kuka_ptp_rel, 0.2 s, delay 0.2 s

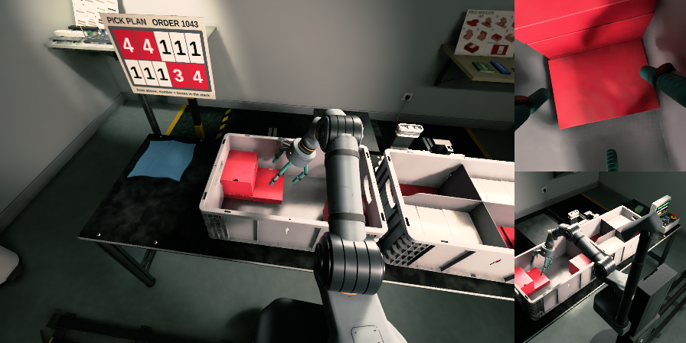R joints -15 11 65 69 19 57 24, 678 202 100, 0 42 -91, 85 47 22, 128. Torso joints 740. Base. Head 10 49. Camera 17 183 871, 65 12 -75, 17 -98 0

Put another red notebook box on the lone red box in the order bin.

PTP_REL {A1 0.31, A2 -0.53, A3 -5.88, A4 0.68, A5 -4.85, A6 5.10, A7 2.84}
